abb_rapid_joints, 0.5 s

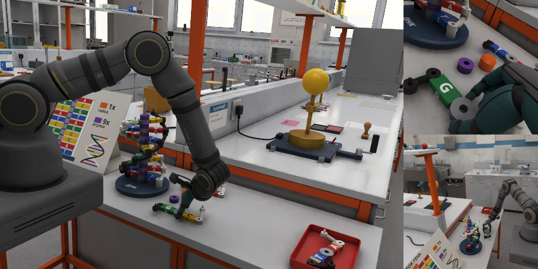R joints 44 58 -4 98 62 55 -112, 391 -166 13, -17 39 -91, 91 41 0, 19, tips 13 17 105, 13 61 105, 5 36 62. Torso joints 573. Base. Camera -341 -646 487, 83 49 -27, 52 -85 7
MoveAbsJ [43.7,57.6,-3.8,97.8,61.8,54.6,-112.4], vmax, fine, tool0;
g_MoveTo 18.9;
Set_thumb [12.9,17.2,104.5];
Set_index [12.7,61.3,105.4];
Set_middle [5.0,36.2,62.4];
Set_torso [573.3];
Set_base [0.0,0.0,0.0];

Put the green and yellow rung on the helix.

MoveAbsJ [43.3,53.2,-4.3,100.2,60.7,55.7,-110.4], vmax, fine, tool0;
g_MoveTo 0.7;
Set_thumb [13.1,26.1,102.8];
Set_index [13.7,50.7,103.8];
Set_middle [5.0,36.2,60.4];
